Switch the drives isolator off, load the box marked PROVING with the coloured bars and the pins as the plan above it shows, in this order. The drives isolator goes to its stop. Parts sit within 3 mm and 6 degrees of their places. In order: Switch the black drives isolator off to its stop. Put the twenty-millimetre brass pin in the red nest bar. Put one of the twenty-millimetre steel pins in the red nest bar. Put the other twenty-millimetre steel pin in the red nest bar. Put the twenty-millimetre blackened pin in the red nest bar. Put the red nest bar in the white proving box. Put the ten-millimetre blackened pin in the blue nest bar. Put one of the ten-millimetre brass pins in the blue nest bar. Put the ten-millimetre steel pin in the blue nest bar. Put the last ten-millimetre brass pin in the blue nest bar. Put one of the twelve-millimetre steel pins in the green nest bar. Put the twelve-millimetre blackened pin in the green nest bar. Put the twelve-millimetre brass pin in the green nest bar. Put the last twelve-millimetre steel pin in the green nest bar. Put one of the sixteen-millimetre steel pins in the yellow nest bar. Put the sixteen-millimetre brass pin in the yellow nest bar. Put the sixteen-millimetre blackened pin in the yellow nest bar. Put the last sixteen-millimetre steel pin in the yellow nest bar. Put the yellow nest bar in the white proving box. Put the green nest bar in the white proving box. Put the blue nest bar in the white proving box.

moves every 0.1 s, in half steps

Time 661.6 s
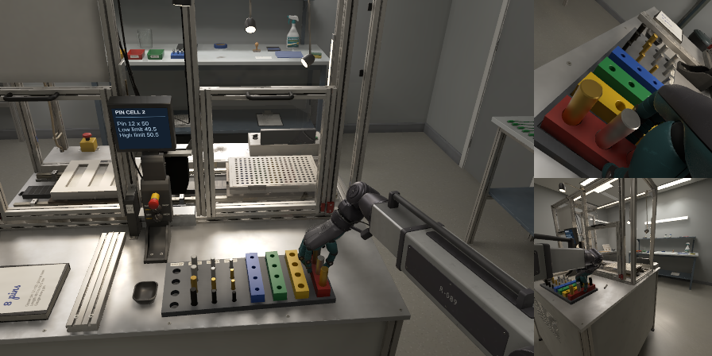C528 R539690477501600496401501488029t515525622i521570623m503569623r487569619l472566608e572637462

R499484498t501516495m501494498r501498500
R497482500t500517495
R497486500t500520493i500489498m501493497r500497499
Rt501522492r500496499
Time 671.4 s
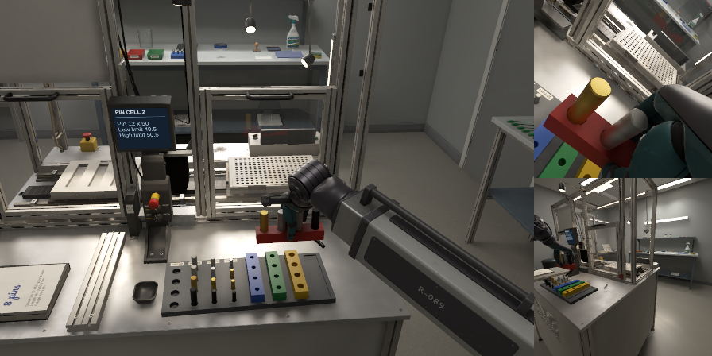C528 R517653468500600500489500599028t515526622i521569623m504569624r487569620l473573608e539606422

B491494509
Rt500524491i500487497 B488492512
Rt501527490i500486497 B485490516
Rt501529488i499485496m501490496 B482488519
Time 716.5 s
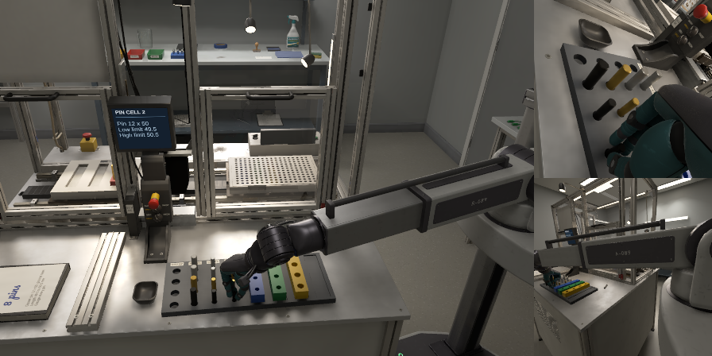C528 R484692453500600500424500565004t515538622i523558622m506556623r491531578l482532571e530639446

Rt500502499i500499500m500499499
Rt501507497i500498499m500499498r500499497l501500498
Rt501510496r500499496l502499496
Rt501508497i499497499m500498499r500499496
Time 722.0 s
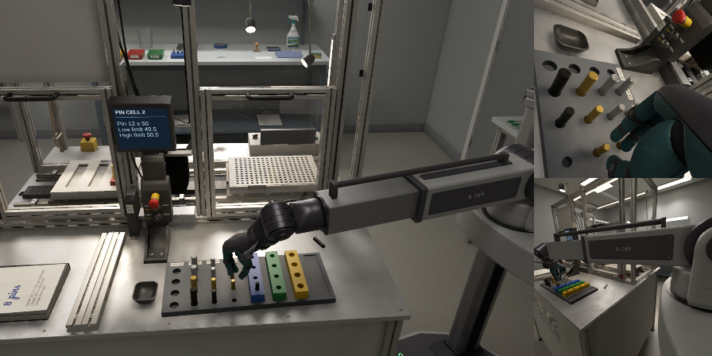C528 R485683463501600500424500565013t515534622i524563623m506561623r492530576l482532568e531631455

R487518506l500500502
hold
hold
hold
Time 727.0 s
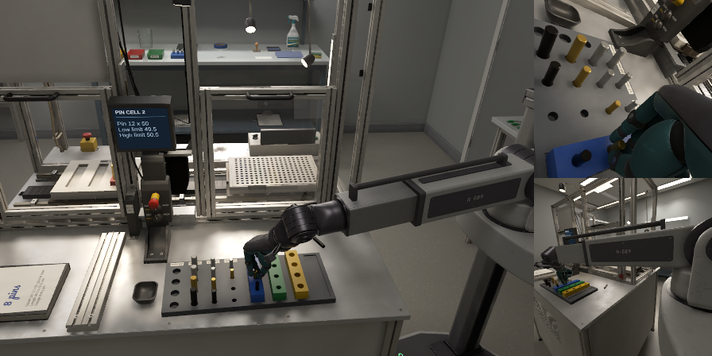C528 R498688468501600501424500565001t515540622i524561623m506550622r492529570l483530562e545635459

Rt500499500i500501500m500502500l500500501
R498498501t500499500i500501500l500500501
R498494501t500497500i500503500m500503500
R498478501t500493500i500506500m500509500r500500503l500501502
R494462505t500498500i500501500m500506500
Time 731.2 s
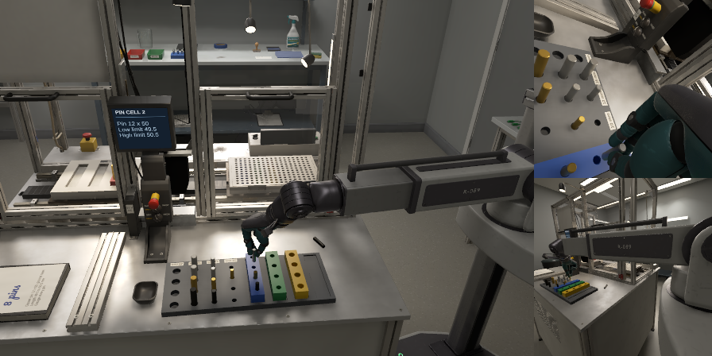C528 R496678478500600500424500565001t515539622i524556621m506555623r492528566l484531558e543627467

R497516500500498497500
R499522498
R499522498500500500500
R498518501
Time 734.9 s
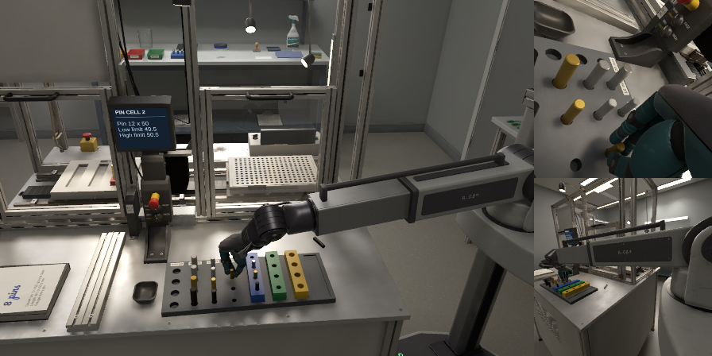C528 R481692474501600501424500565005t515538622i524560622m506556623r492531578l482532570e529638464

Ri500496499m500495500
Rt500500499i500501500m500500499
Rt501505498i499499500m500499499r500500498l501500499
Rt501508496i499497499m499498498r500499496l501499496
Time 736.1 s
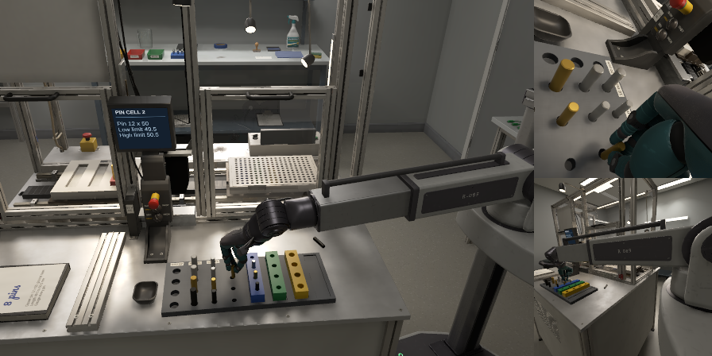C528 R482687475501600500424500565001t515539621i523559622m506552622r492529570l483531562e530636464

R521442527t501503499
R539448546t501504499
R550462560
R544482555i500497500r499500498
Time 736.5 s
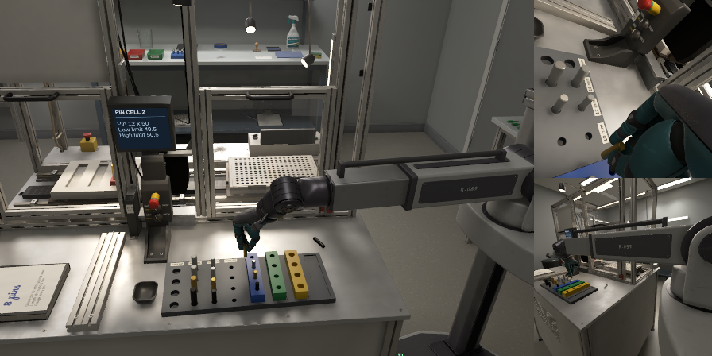C528 R490678483500600500424500565001t515540621i523559622m506551622r492529570l483531562e538627472

R530498537t500505498m500499499r499500497l501500500
R513504520t501506498i500496499m500498499l501500499
Rt501505498r500500497l501500499
R500502500t501503499m500499500
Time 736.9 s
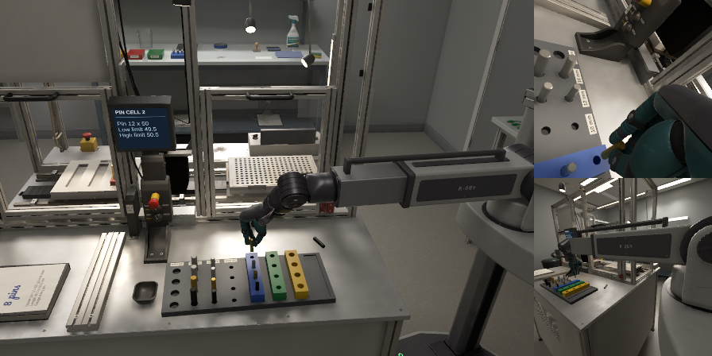C528 R494678488500600500424500565000t515540621i524559622m506550621r492529568l483530560e542626476

Ri499497499m500500501
Rt501502500m500501501r500501500l501501502
Rr500500501
R498504501t501504499m500500499
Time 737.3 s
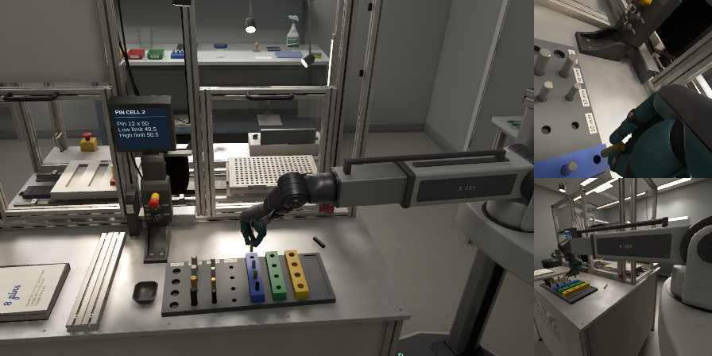C528 R495678488501600500424500565000t515540622i524559622m506551622r492530569l483531561e542627476

R500510500r500500499
R500518500
R500522500
R500522503
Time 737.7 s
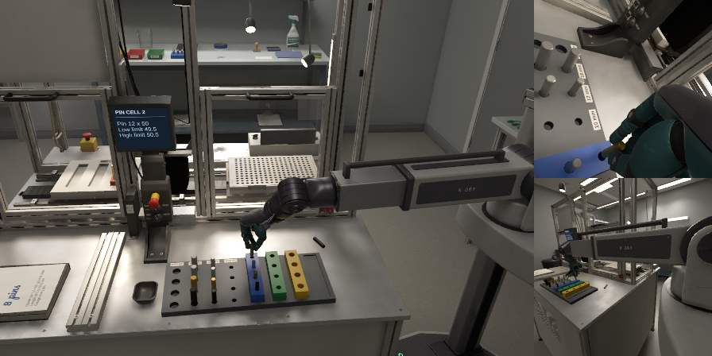C528 R495682488501600500424500565000t515540622i524559622m506551621r492530569l483531561e542629476

R498518504m500499500
R498516504
R498514501
R500516500
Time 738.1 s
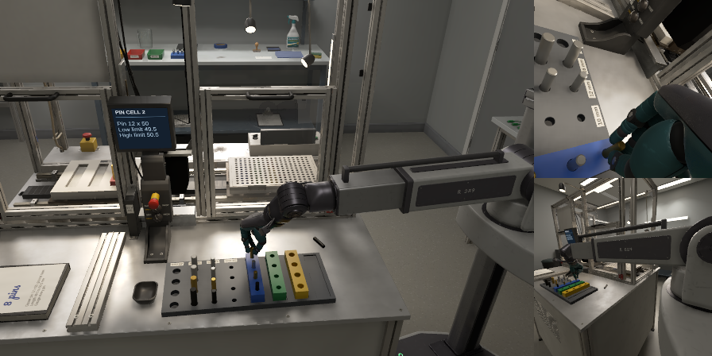C528 R495685489501600500424500565000t515540622i524559622m506551621r492530569l483531561e542633477

R500518500
R500516500
hold
hold
Rt501504498i499496499r499500498l501500500
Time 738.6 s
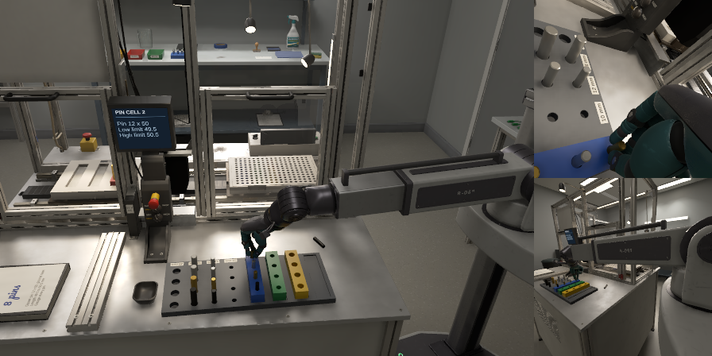C528 R495688489501600500424500565000t515540622i524559622m506550621r492530569l483531561e543635477

Rt501503499
Rt501502500i500498500r500500499
R498500501t500500501i501500500r501500500l500500501
R498498501t500499500i500501500m500501500
hold
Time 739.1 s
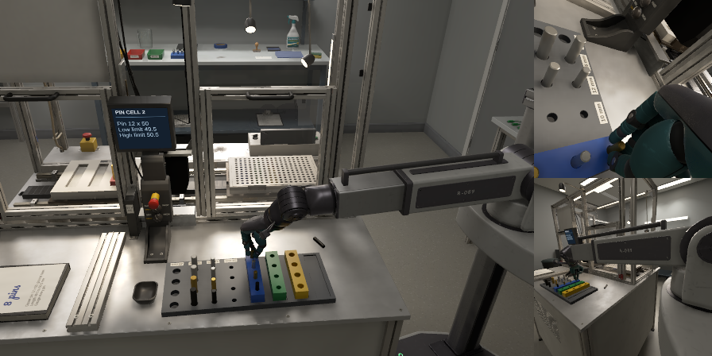C528 R495687489501600500424500565001t515539622i524560622m506551621r493530569l483531561e543635477

Rt500499499i500502500m500502500
Rm500502500
R499488498t500495500i500506500m500506500r499500501
R499472498t500494500i500506500m500510501r499500503l500500502
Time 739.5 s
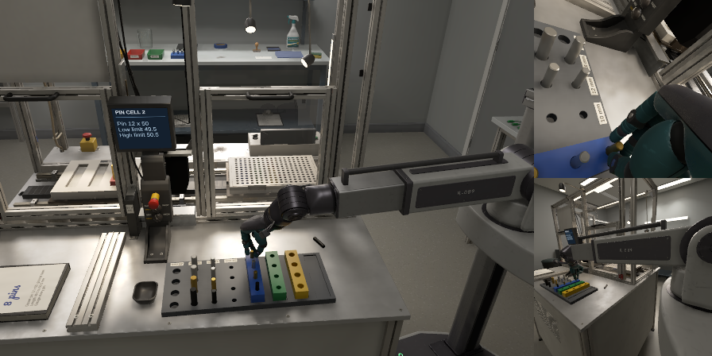C528 R495686489501600500424500565006t515537622i524563623m506554621r493530569l483531562e543634477

R485462491t500497500i500503500m500507501r499501506
R461460477t500498500i500502499m500505501r499501506l500500502
R440472464i500501500r499501505l500501507
R428490455i499500500
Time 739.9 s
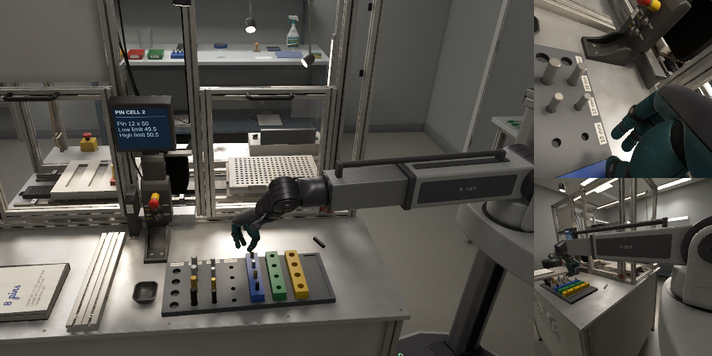C528 R488679484501600500424500565016t515533622i524567623m506562622r491531576l483531565e535627473

R424504453i500498500
R427514454l500501502
R437520460i500497500
R455520472
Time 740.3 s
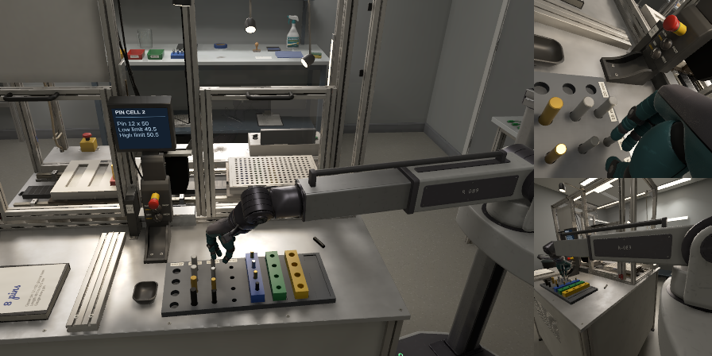C528 R472681475501600501424500565015t515533622i524565623m506562623r491531578l482532569e519629464

R475516484i500498500
R491508495
hold
hold
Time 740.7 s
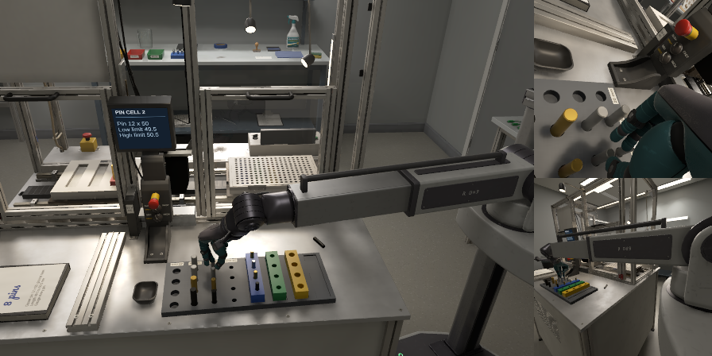C528 R469683473501600501424500565014t515533622i524563623m506562623r491531578l482532570e516631462

R500512500
R500524500t500501500i500497499m500499500
R499528498t500504500i500494499m500496500
R498526501i500497499
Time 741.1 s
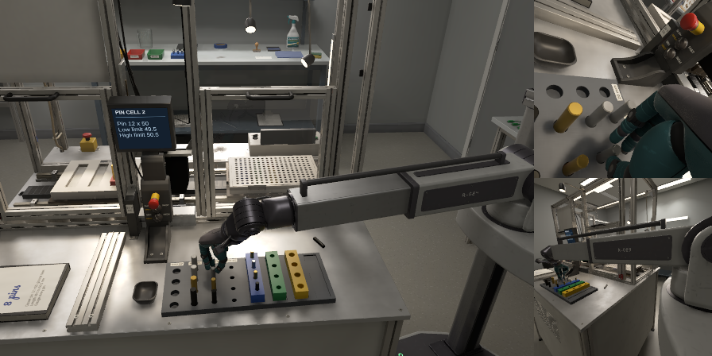C528 R469687473501600500424500565011t515534622i524560622m506561623r491531578l482532570e516635462

R498518501t500504500m501496500
R500508500t500504500i500498499m501496500
R500502500t500501500i500495499m500496500
Ri499500500m499500500
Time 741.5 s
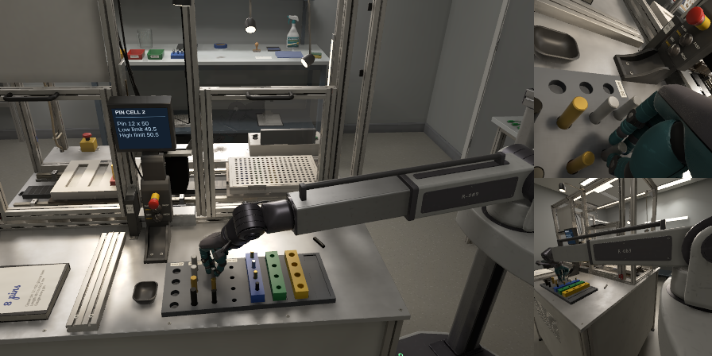C528 R469690473501600501424500565005t515537622i524557622m507557623r491531578l482532570e516637462

Rt501506498i499499500m499499499r500500498l501500500
Rt501510496i499497499m500497498r501499496l501499497
Rt501506498i499497500m500498499l501499496
Ri499496499m500497499r500499496l501499496
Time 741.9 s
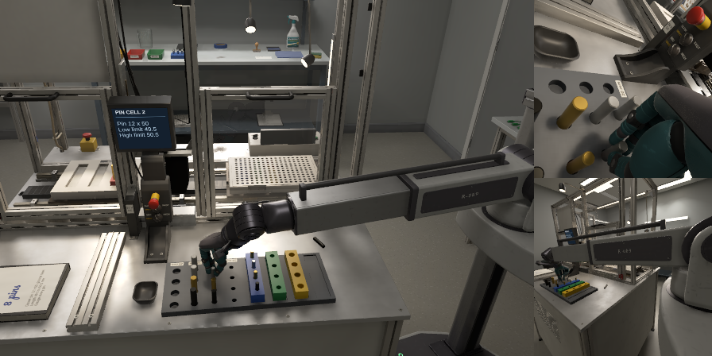C528 R469690473501600501424500565004t515538621i524558622m506557623r492531576l483531567e516637462

R500496500r500499496l501500497
R500482500r500499496l501500497
R504466499r500499496
R525454493t500506498m500498499r500499496l500500498
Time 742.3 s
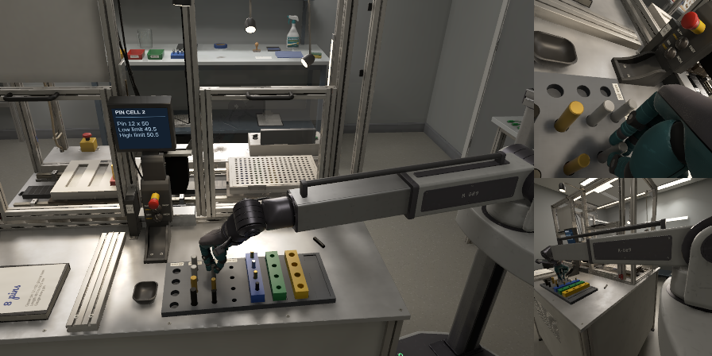C528 R469686472501600500424500565004t515538622i524558622m506556623r492529571l483531563e517634462

R552446484
R575450478
R590460474m500497499r500500497l501500499
R596470472t501507497
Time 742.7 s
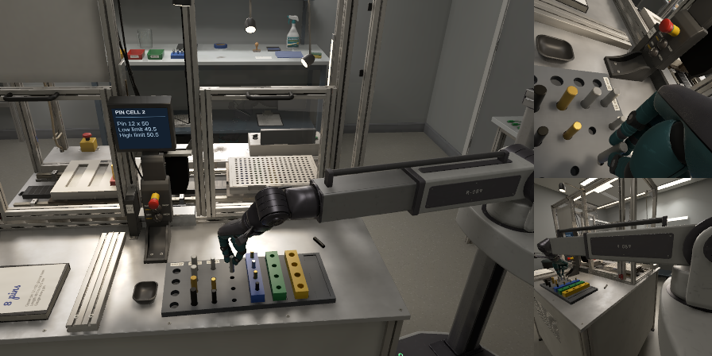C528 R481677469500600500424500565004t515538622i524558622m506556623r492529569l483531561e532625458

R598476472t501508497i499496499m500496498r500500496l501500498
R600484471
R597494471r500500496l500500498
R574510477
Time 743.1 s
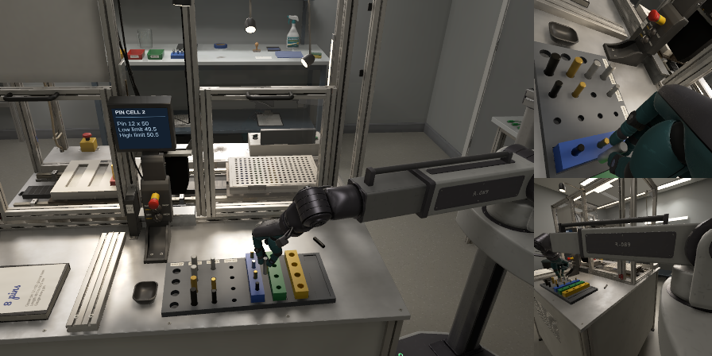C528 R505672461500600501424499565003t515538621i523558622m506556622r492529566l483531558e553622453

R548522487
R522518495
R504506499t501507498m500498499
Rt500506498i500497499l501500501
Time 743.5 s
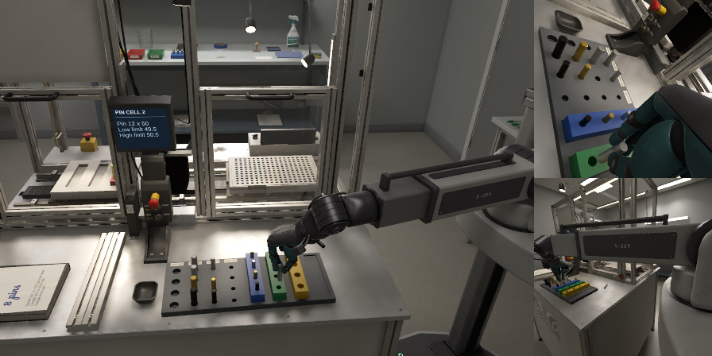C528 R512675459500600501424500565004t515538621i523558622m506556622r492529565l483531557e559624452

Rt500505498r499501500l501500502
R498502501l501500503
R497510500r499501501
R496518498
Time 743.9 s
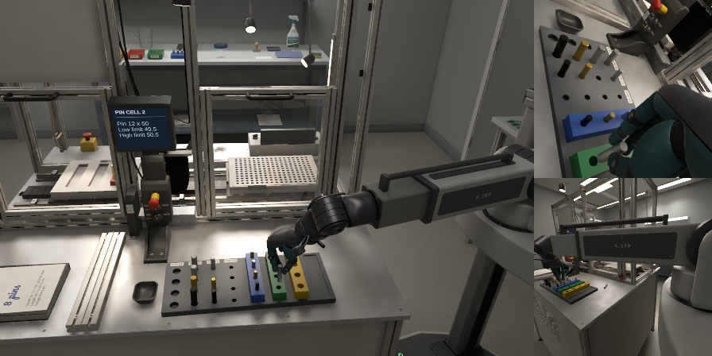C528 R512676459501600501424500565004t514538621i524558622m506556622r492529566l483531559e558625452

R499524498
R500524500
R498520501
R498514504
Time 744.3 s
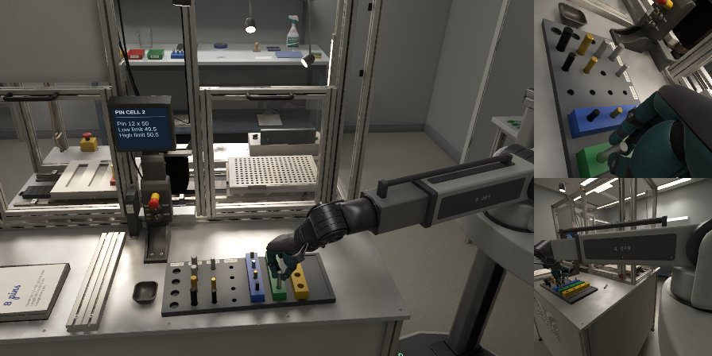C528 R512680459501600501424500565004t514538621i524558622m506556622r492530567l483531559e558629452

R498514504
R498518501
R500518500
R500516500
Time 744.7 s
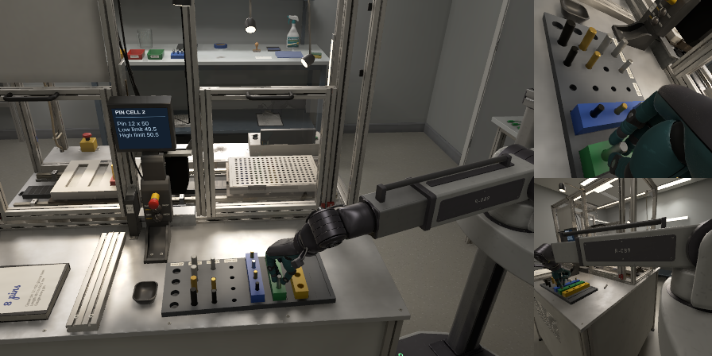C528 R512684459501600501424500565004t514538621i524558622m506556622r492530567l483531559e558632452

R498510501
hold
hold
Rt501504499i499498500m500498500
R497500500t500501500i500499500m500499500r500500499l500500501
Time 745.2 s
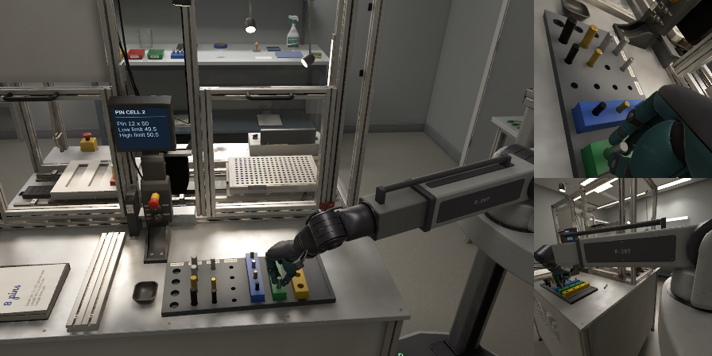C528 R512685459500600501424500565004t514538621i524558622m506556622r492530567l483531559e558633452

Rt500499500i500500499m500501500r500501500l499500500
R498500501i500501500r499500500l501500500
Rt500499500m500501500r500499500l501500500
R498494501i500503500m500502500r500499500
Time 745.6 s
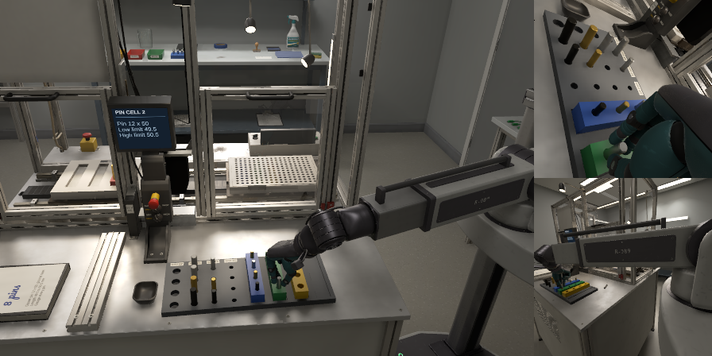C528 R512685459501600501424500565007t514536622i524559622m506557623r491530567l483530559e558633452

R497474500t500497500i501504500m500504500
R488456497t500501500i500499500m500499500
R451460490t500498500i500501500m500502500r500501503l500500502
R413476485i499502500m500502500l500501505
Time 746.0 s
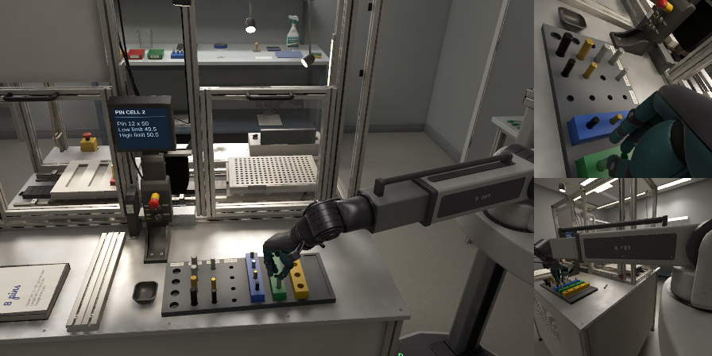C528 R508678458501600500424500565009t514535622i524560622m506559623r492529568l483530559e554627451

R394494483t501498500m500503500r500501503
R391508482m500502500r500501503l501500506
R393516481t501499500r500501503l500501507
R397522480500500503500t500499500r500501503
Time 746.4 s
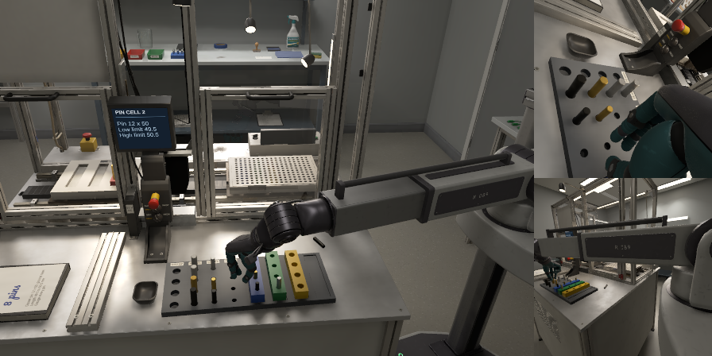C528 R487678455501600501424501565014t515533622i524563623m506562623r492531573l483531565e531627447

R418526484r499501503
R443524489l500501502
R471516495r500500501l500501502
R490506500r500499501
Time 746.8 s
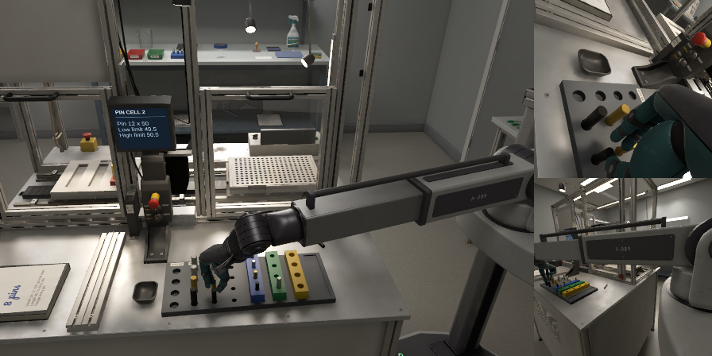C528 R471683452501600501424500565015t515533622i524563623m506562623r491532577l481532570e518631444

hold
hold
R500512500
R500524500t500501500i500497499m500499500
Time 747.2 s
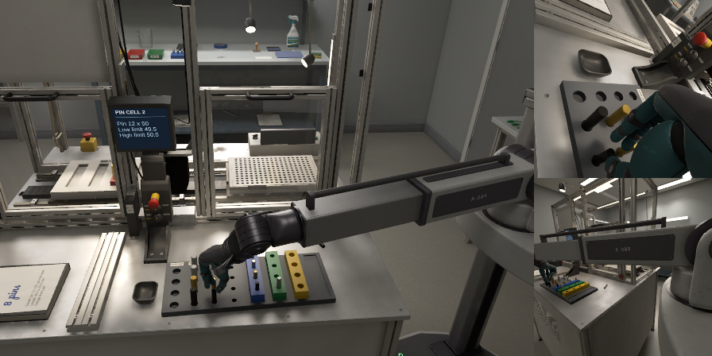C528 R471684452500600501424500565015t515533622i524563623m506562623r491531578l481532570e518632444

R498528501t500505500i500494499m500496500
R498526501i500497499m500496500
R498518501t500504500m500495500
R500508500t500504500i500498499m500495500
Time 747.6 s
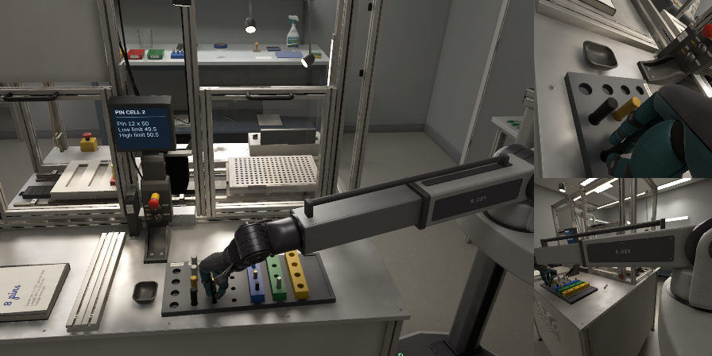C528 R471690452500600501424500565007t515537622i524559622m506558623r491531578l481532570e518637444

Rt500499500i500496499m500501500
Rt500501499i500501500m500499499
Rt500506497i499500500m500497498r500500498l501500499
Rt501508498i499499500r500499496l502499496
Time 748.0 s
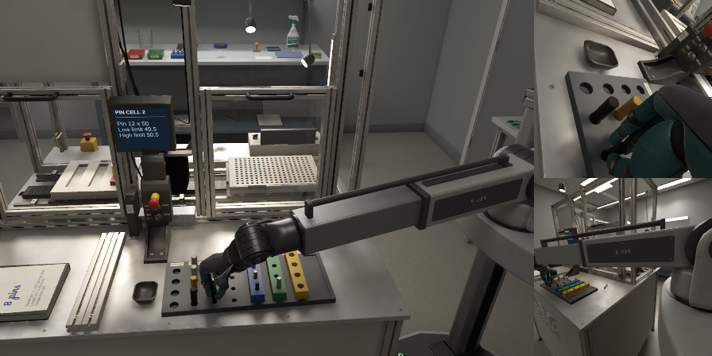C528 R471690452500600501424500565006t515536622i524558622m506558623r491531578l481532570e518637444

Rt501506498r500499496
Ri500497499r500499496l502499496
R500498503t500505498i500496499r500499496l501499496
R500484503r500499496
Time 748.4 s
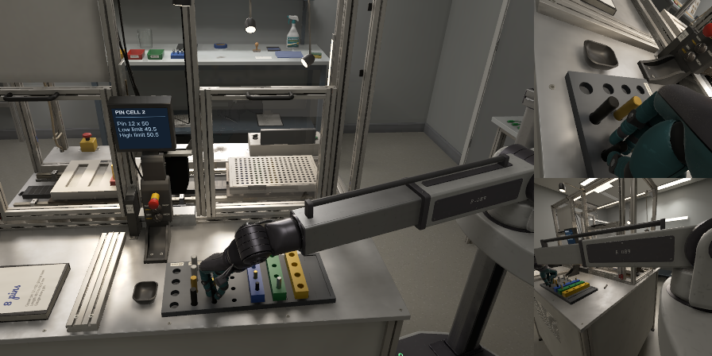C528 R471690452500600501424500565005t516538621i524559622m506557622r491530574l483531565e518637444

R503466503r500499496l501500497
R522452511500498500500i499498499r500499496
R546446522500496500500
R568450533500494500500
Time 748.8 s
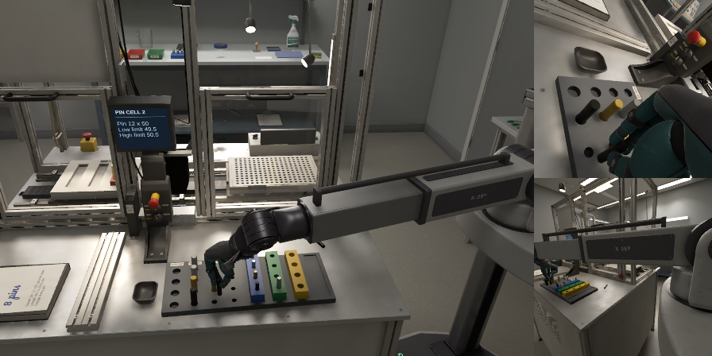C528 R475682453500600500423500564004t515538621i524559622m507557622r492529570l483530561e524629447

R580460539500492500500
R587468541499492498500i499496499m499496498r500500497l501501499
R591476543500492497500t501507498l501501498
R591484543502492499500r500500496
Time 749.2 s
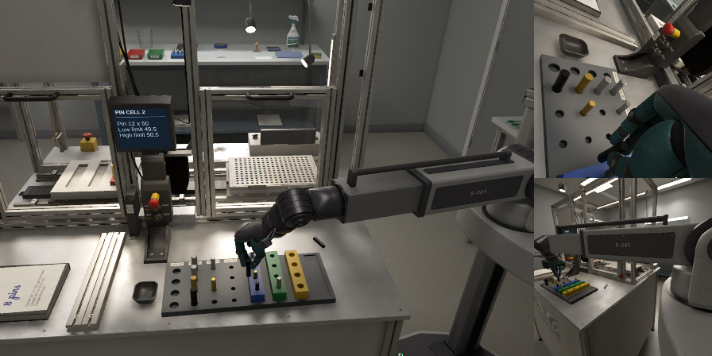C528 R493674461500600500420500560004t515538621i523559622m506557622r492529568l483531560e544623456

R587494541502492499500m500496499r500500496l500500498
R568510533500494497500
R543522522499496498500i499495499r500500497
R518518509t500505498i500496499m500497499
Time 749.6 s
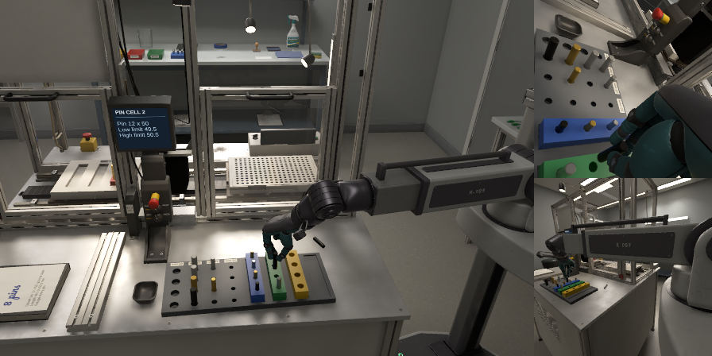C528 R510673469500600500417500555004t516538622i523559622m506556622r492529565l483531557e560624463

R503506503
R497500500502500499500t500504498i500497499m500498499r500501499l501500502
Rr500501500
Rr499501501l501500503
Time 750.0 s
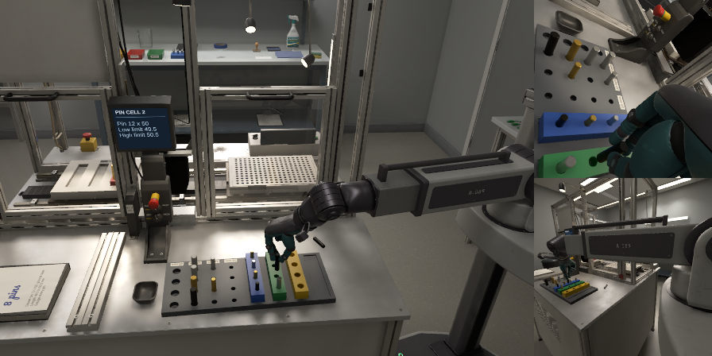C528 R511675469500600501416500555004t515538621i524558622m506556622r492529565l483531558e560624464

R498510501i499498500
R498520501
R498524501
R498524501
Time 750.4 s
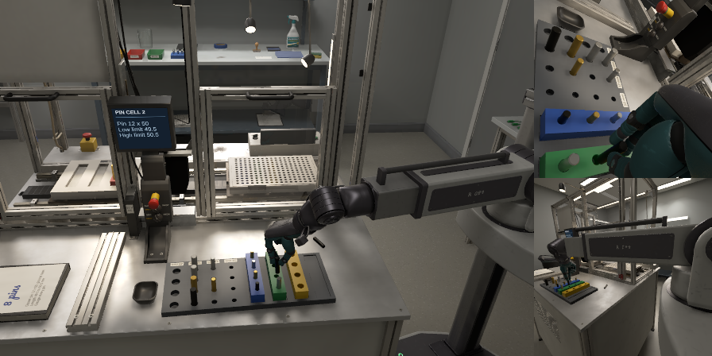C528 R511678469500600501416500555004t515538621i524559622m506556622r492530567l483531559e560627464

R498520501
R497516503
R498514501
R500518500
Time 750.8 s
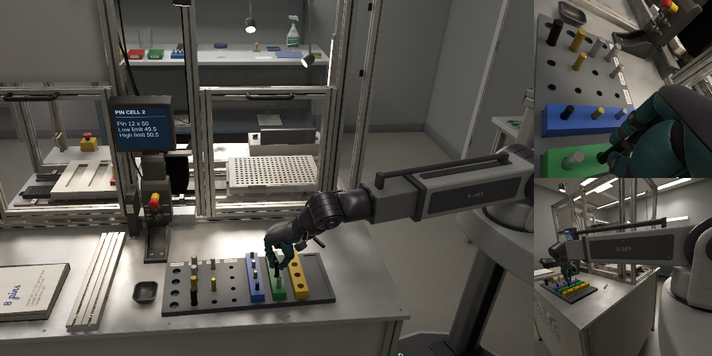C528 R511682470500600501416500555004t515538621i523559622m506556622r492530567l483531559e560630464

R500520500t500506499i499496499
R497520500t500507498i499495499r500500498l501500500
Rt501507498r500500497l501500499
R498506501
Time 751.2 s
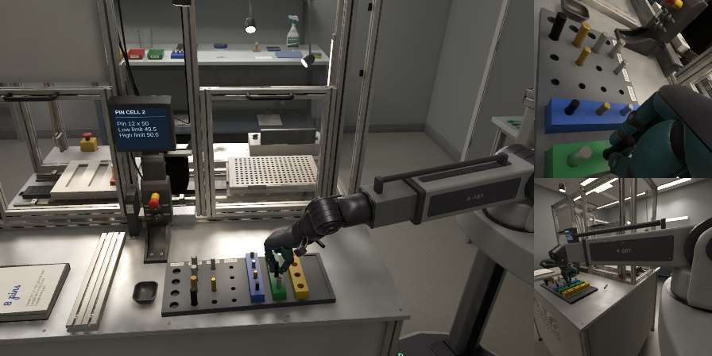C528 R511685469500600501416500555003t514538621i523558622m506555622r492529566l483531559e560633464

Rt502506498r500500497
Rt502505498i499496499r500500499l501500501
Rl501500502
R500494500r499500500
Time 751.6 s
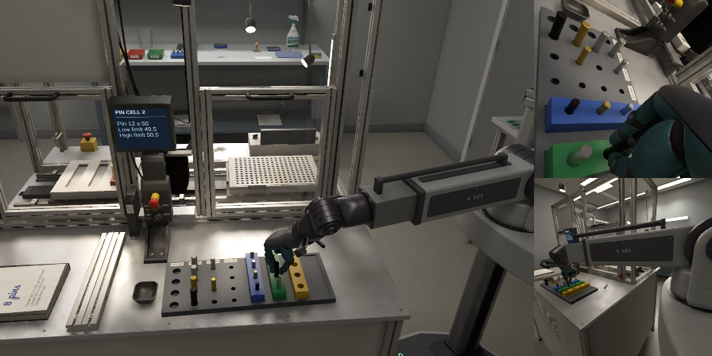C528 R511685470500600501416500555003t514538621i523558622m506555622r492529565l483531558e560633464

R500490500r499500500l501500503
R498490504492500499500
R497492505484500500500
Rm500500501r500500499
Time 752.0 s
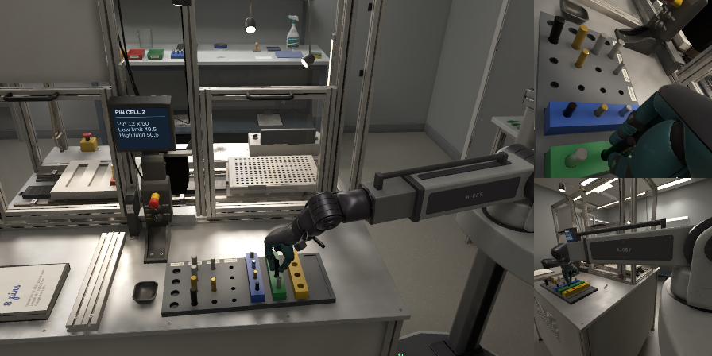C528 R511684470500600495416503555004t514538621i523558622m506555622r492529567l483531560e560631466

hold
R498500501498500501500
hold
hold
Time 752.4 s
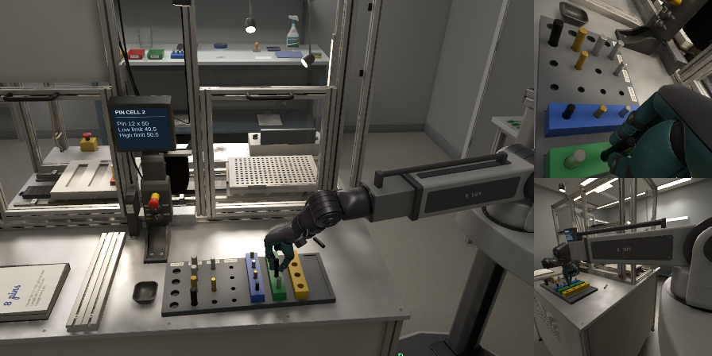C528 R511683470500600493416503555004t514538621i523558622m506555623r492529567l483531560e560631467

R500502497507500502500
R501504494514500504500
R500508497
R498512501504500502500
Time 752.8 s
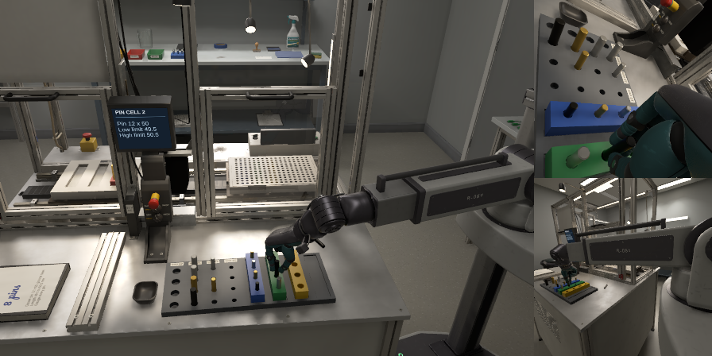C528 R511684470498600499416498555004t514538621i523558622m506555623r492529567l483531560e561632464

R498514501
R500512500t503505499m500499499
R499512498
R497512500
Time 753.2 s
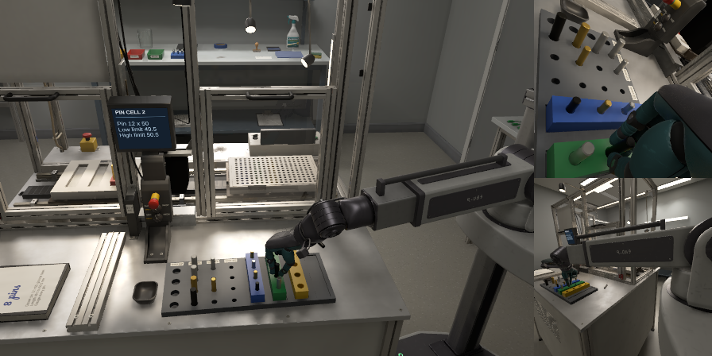C528 R511687470497600500416498555004t515537622i523558622m506555622r492529567l483531560e561635464

R498508501
hold
hold
hold
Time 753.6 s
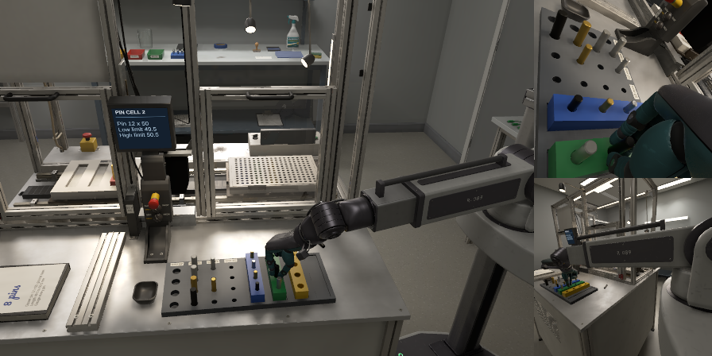C528 R511688470497600500416498555004t516538622i523558622m506555622r492529567l483531560e561636464

Rt500503499i500498499r500500499l500500501
R498500501t499500500i500499500r500500499l499500500
Rt500499500i500501500m500501500r499500500l501500500
Rr499500500l501500500
